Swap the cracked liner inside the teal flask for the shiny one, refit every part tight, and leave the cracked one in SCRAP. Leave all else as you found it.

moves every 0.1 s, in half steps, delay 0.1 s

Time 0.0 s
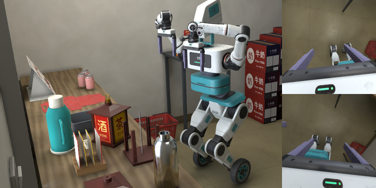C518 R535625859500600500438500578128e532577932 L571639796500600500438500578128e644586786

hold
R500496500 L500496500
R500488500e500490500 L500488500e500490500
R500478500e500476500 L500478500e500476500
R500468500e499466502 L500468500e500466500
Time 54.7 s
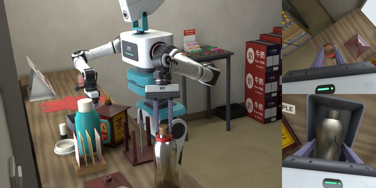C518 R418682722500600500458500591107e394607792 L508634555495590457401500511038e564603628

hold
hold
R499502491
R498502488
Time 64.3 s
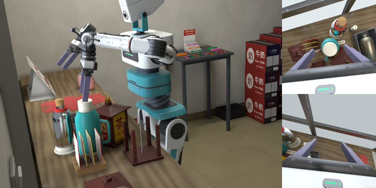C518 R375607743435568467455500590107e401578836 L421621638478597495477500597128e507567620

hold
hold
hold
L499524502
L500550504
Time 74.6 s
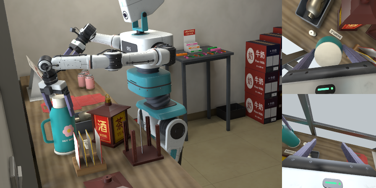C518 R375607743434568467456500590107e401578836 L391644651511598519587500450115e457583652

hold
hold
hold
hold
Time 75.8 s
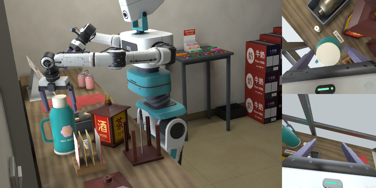C518 R375607743435568467455500590107e401578836 L391640651502598521600500491128e464580643

L496500500502390501500
L498500499501390498500
L498500499501390498500e532478481
L499500497502390501500
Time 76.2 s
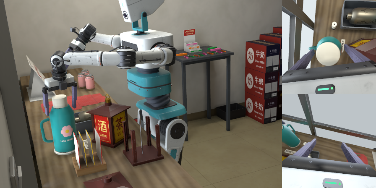C518 R375607743435568467455500590107e401578836 L390640651485598516574500567128e475578633

L499500497502390501500
L499500497503390499500e499472508
L499500497501390498500
L500500496500390500500
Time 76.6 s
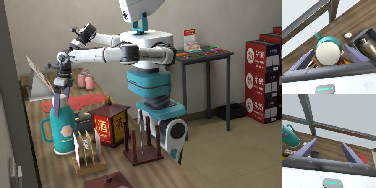C518 R375607743434568467455500590107e401578836 L390640650478598500501500600128e478572632

L503502497500390500500e472478532
L503500499502390501500
L503498499500390500500
L503500499500390500500e459492548
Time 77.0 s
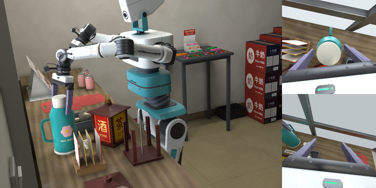C518 R375607743435568467456500590107e401578836 L390640649485598484427500569128e472567639

L503502499500390500500
L503500499500390500500
L504502500502390501500
L504502500500390500500e463520548
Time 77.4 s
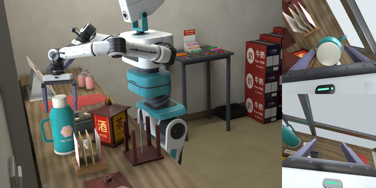C518 R375607743434568467456500590107e401578836 L391640649502598478400500493128e463568649

L504506502500394500500
L501512503499406502500
L502516501497420501500
L502516501500442500500
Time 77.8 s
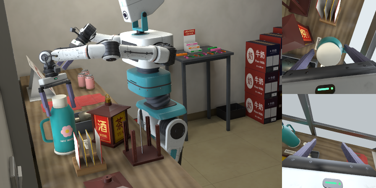C518 R375607743434568467456500590107e401578836 L391641650517598486434500425128e455574658

L499512502500462500460
L498506499500480500460
L500502500500494500460
L500500500
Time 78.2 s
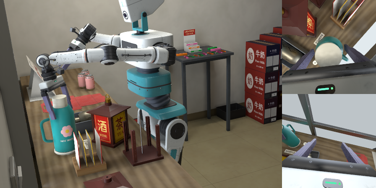C518 R375607743435568467455500590107e401578836 L392644650521598492462500407128e453578662

L500500500499502502460
L500500500500500500490
L500500500498500499490
L500500500498500499490
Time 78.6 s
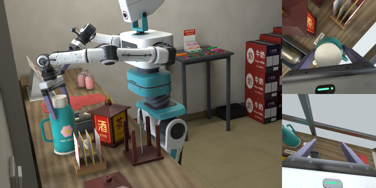C518 R375607743435568467455500590107e401578836 L392644650520598492462500407115e453578661

hold
hold
hold
hold
hold
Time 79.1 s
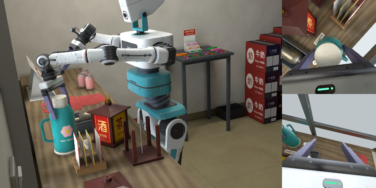C518 R375607743435568467455500590107e401578836 L392644650521598492462500407115e453578662

L500502500500516500500
L498504499500532500500e511484489
L498506499499550502500
L498508499499566502500
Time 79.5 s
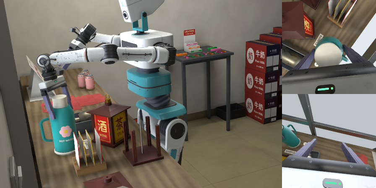C518 R375607743434568467455500590107e401578836 L392644650519598489448501415115e453577661

L496508498500582500500
L496508498500594500500
L496508498500600500500e532476459
L496508500500602500500e537480457
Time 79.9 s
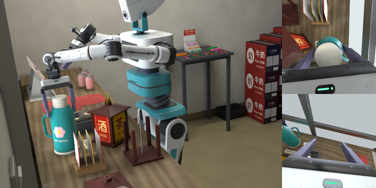C518 R375607743435568467455500590107e401578836 L391644649508598480407500463115e459572653

L497508501500602500500e538486455
L497508501502602501500e539494453
L497508503502602501500e541500454
L498508504502602501500e538508455
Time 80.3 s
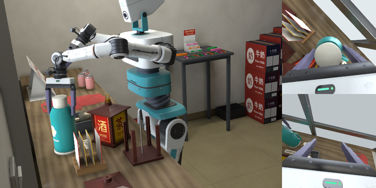C518 R375607743435568467455500590107e401578836 L390644649492597479407500538115e466568644

L498508504502602501500e537512457
L498508504503600499500e533520462
L500508504503600499500e529524466
L501508503503602499500e525526471
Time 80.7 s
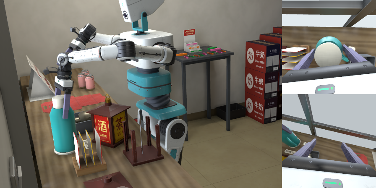C518 R375607743435568467455500590107e401578836 L389645650480598490458501591115e474570636

L503508503501602498500e517528479
L503508503501602498500e507528488
L504508502501600498500e498530495
L504510500500600500500e488526502
